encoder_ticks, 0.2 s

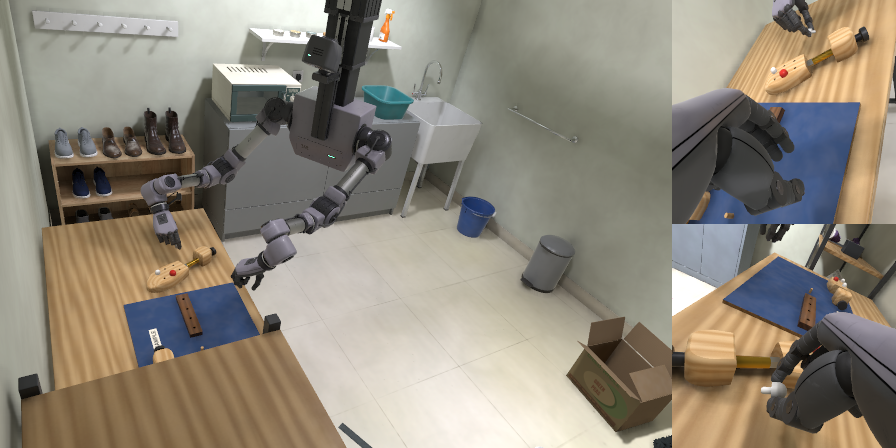R joints 24 25 78 67 -86 -48, 541 -321 70, -10 25 -96, 64 76 13, 5, tips 15 32 124, 22 59 125, 5 45 63, -12 43 55, -28 40 51. L joints 50 -11 56 28 -93 -67, 638 59 142, 0 0 -100, -17 98 0, 29, tips 15 -25 124, 22 -69 125, 5 -69 125, -11 -40 66, -27 -38 60. Torso joints 507. Base. Camera 1670 661 1200, -80 -27 -54, -42 89 18
2324,2337,2936,2806,1073,1504,5,15,32,124,22,59,125,5,45,63,-12,43,55,-28,40,51,2613,1918,2687,2363,987,1283,29,15,-25,124,22,-69,125,5,-69,125,-11,-40,66,-27,-38,60,507,0,0,2048

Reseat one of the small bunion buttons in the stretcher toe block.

2299,2343,2974,2843,1125,1374,0,16,40,122,22,52,123,5,44,63,-12,43,56,-27,40,51,2613,1918,2687,2363,987,1283,29,15,-24,124,23,-69,125,5,-69,125,-11,-40,66,-27,-38,60,507,0,0,2048
